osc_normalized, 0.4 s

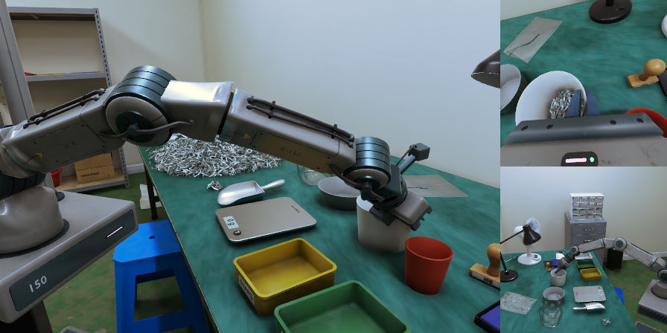R 830 257 69, 42 57 -70, 74 -67 -11, 9. Camera 736 -375 389, -35 88 -32, 93 35 -4

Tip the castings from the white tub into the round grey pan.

[-0.009, 0.016, 0.359, -0.042, -0.030, 0.001, 1.00]
